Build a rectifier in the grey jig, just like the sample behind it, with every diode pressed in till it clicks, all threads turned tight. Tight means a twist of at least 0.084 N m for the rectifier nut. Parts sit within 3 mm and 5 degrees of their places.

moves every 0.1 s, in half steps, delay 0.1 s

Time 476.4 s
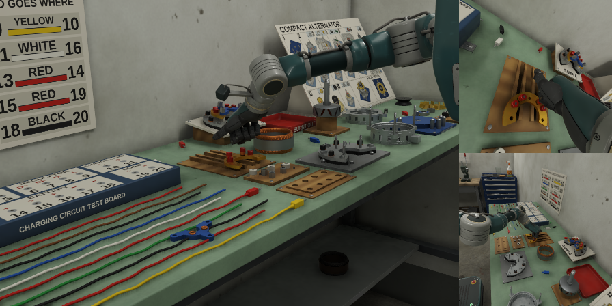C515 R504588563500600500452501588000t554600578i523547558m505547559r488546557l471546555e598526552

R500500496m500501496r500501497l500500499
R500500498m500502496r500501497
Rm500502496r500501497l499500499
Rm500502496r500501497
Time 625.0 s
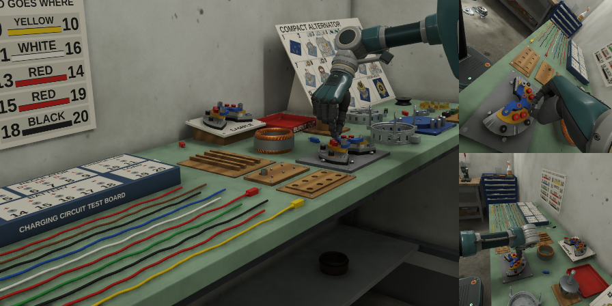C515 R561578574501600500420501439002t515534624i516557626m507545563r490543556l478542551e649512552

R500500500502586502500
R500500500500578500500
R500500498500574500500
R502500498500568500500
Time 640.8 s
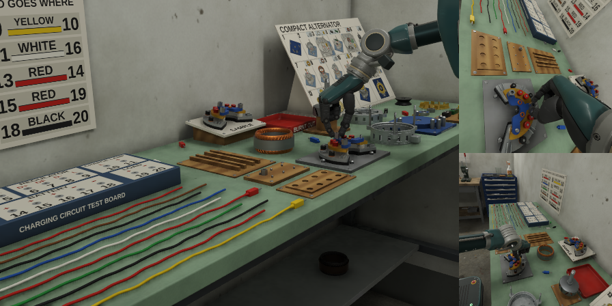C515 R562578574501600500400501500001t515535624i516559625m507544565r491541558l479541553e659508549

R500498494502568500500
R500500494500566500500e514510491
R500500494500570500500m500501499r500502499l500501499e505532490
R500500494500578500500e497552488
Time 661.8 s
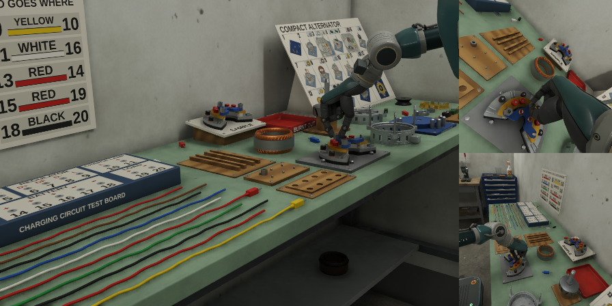C515 R562579574500600500423501564001t514535624i516559625m507545563r490542556l478542551e661514546

R500500496502604500500
R500500496502610498500
R500498496502602498500
R498498496502580498500e430544502
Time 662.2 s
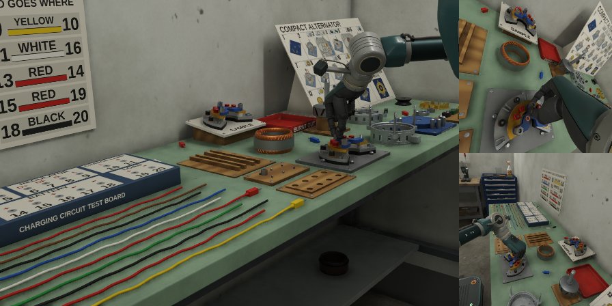C515 R562579574499600500488500599002t515535624i516559625m507545562r490542556l478542551e649529545

R500498496502548498500
R500498496500520498500t503506498i501493498
Rt501501500i500498500
Rt500499500i500501500
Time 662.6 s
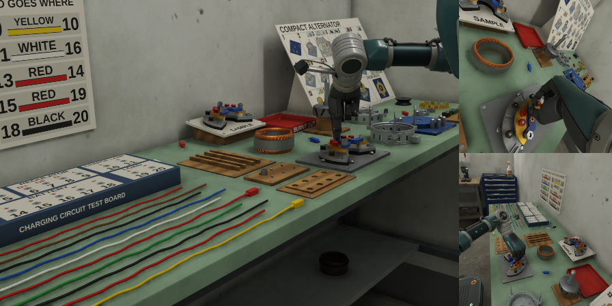C515 R562579574500600500510500600002t515535624i516559626m507545562r490542556l478542551e643532546

Rt500499500i500501500
Rt500498500i500502500
Rt500497500i500502500
Rt500497500i500503499
hold
Rt500498500i499502500m500499505r500500503l500498503
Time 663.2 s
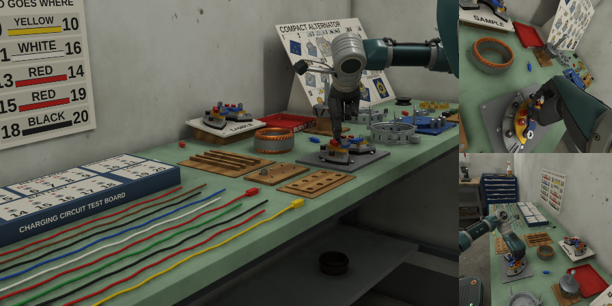C515 R562579574500600500509500600008t514531624i516563625m507545562r490542556l478542551e643532546

R500498498t500498500m500498507r500499503l500499503
Ri499501500m499499508r500498507l501498506
Rm500498504r500499504l501499503
Rm500499504
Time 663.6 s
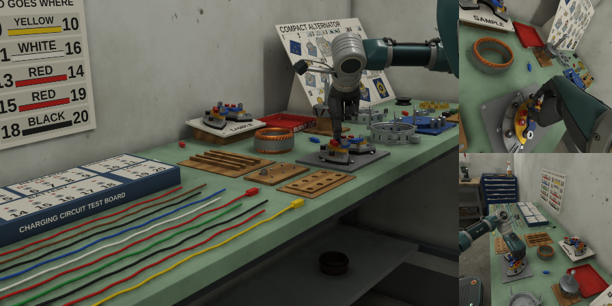C515 R562579574500600500509500600010t514529624i515565625m506543570r490541562l478540556e643532546

Rm500500502r500500502l500500502
Rm500500502
R500494498m500501502r500500502
R500478498r500500502l501500502
R498464494500496500500t501499500i500501500
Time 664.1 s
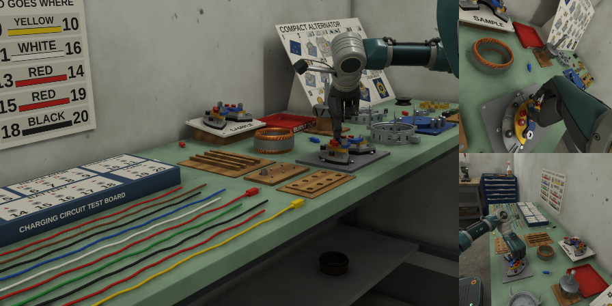C515 R561578574500600500509500600010t514529624i515565625m507543573r490541564l478540558e643532546

R489464487500480500500
R479474479500464500500r500499501l500499501
R471486475500454500500
R468496472500448500500
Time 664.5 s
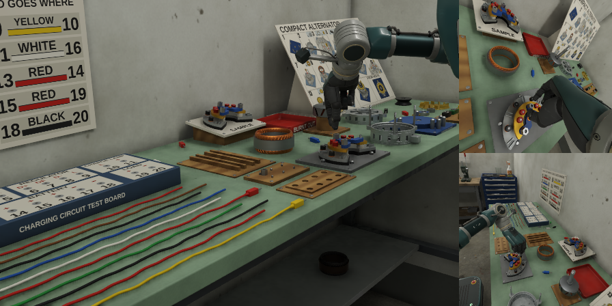C515 R558572571500600500491500600012t515528624i515566625m507543574r490540566l479539560e644529547

R468500472500446500500
R468500470500446500500
R468498472500446502500e512482505
R468498472500446502500e510480505
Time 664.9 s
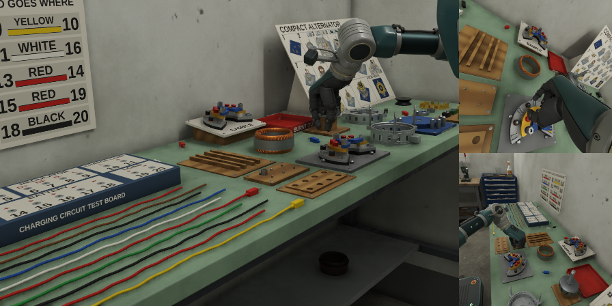C515 R551572566501600500454500589012t515528624i515566625m507543574r490540566l478539560e646527547

R468498472500446500500
R467498472500446500500
R468500472498446502500
R468500472498448502500
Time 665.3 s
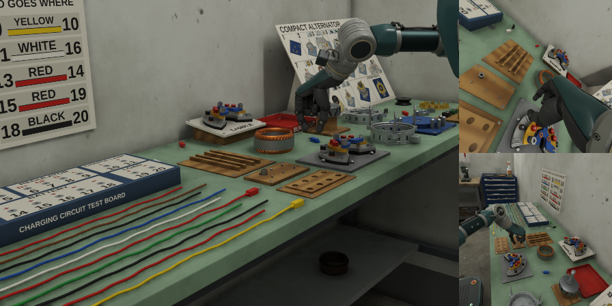C515 R543572559501600500419500559012t515528624i515566625m507543574r490540566l478539560e646524549

R468498472500448500500
R466498470500446500500
R466498470500446502500
R468498472500446502500
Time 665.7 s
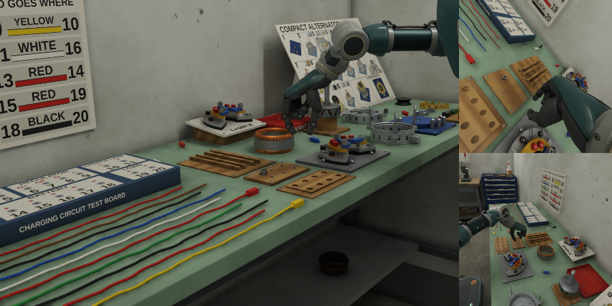C515 R536572554500600500403500524012t515528624i515566625m507543574r490540566l478539560e643524550

R468498472500446500500
R468500472500446500500
R468500472500446500500
R468498472500446500500
